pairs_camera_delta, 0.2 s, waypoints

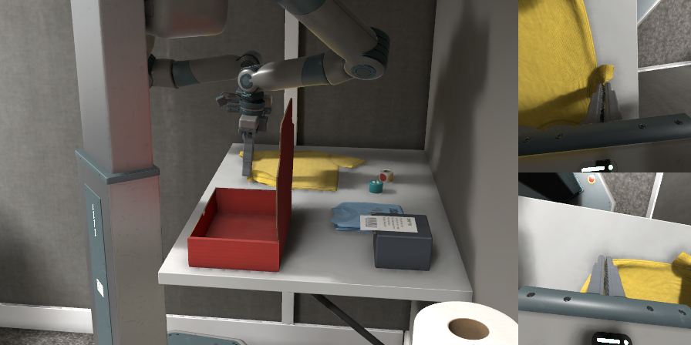R -34 -4 1844, -8 94 34, 12 -33 94, 4. L -30 -72 2024, -2 93 36, -99 -6 11, 4. Base. Camera 634, 0 -94 -33

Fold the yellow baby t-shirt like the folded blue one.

R: position x=+6 y=-7 z=-4 rotation rx=+0.4 ry=-1.2 rz=+3.3 grip=+2 | L: position x=+10 y=-12 z=-5 rotation rx=+1.4 ry=+0.1 rz=+1.2 grip=+2 | base forward=+0 left=+0 turn_left=+0.0
